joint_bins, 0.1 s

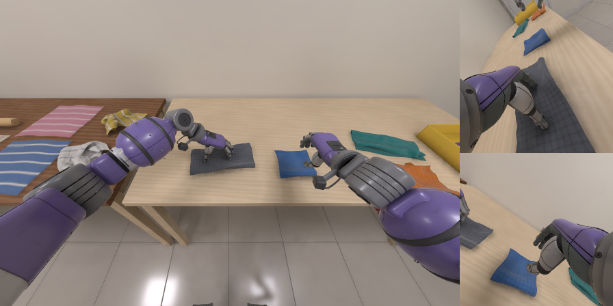R joints 29 55 -15 136 10 -62 51, 495 -241 928, 45 1 -90, 89 1 45, 44, tips 15 17 124, 21 76 125, 4 76 125, -12 77 122. L joints 81 26 -57 72 81 -65 -47, 571 51 815, 1 -1 -100, -22 98 -1, 85, tips 12 2 125, 21 -95 126, 4 -100 125, -13 -95 121. Torso joints 413. Base. Head 0 48. Camera 171 0 1292, 67 0 -74, 0 -100 0

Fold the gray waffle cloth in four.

128 128 128 128 128 128 128 116 128 128 128 128 128 128 128 128 128 128 128 128 125 132 128 136 122 133 140 202 128 128 128 128 128 128 128 128 128 128 128 128 128 128 128 128 128 128
